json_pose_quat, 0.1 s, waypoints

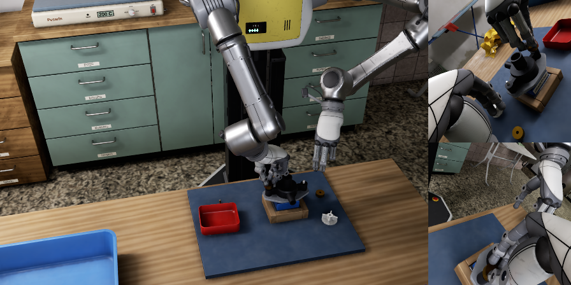R 606 -100 142, 0 0 -100, -48 88 0, 5, tips 17 39 135, 26 62 135, 7 60 134, -11 43 71. L 536 69 134, 0 0 -100, -93 38 0, 53, tips 13 -16 134, 25 -85 135, 7 -85 135, -11 -43 71. Base. Camera 1642 -366 1061, -80 9 -59, 13 99 -3
{"right": {"position": [0.606, -0.100, 0.142], "rotation": [0.001, -0.247, 0.969, 0.001], "gripper": 0.005, "thumb": [0.017, 0.039, 0.135], "index": [0.026, 0.062, 0.135], "middle": [0.007, 0.060, 0.134], "ring": [-0.011, 0.043, 0.071]}, "left": {"position": [0.536, 0.069, 0.134], "rotation": [0.001, 0.559, -0.829, 0.001], "gripper": 0.053, "thumb": [0.013, -0.016, 0.134], "index": [0.025, -0.085, 0.135], "middle": [0.007, -0.085, 0.135], "ring": [-0.011, -0.043, 0.071]}, "base": [0.000, 0.000, 0.000]}

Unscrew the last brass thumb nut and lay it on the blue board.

{"right": {"position": [0.606, -0.100, 0.148], "rotation": [0.000, -0.238, 0.971, 0.001], "gripper": 0.008, "thumb": [0.017, 0.039, 0.134], "index": [0.026, 0.062, 0.136], "middle": [0.007, 0.068, 0.138], "ring": [-0.011, 0.043, 0.070]}, "left": {"position": [0.537, 0.069, 0.134], "rotation": [-0.001, 0.563, -0.826, 0.001], "ring": [-0.011, -0.044, 0.070]}}
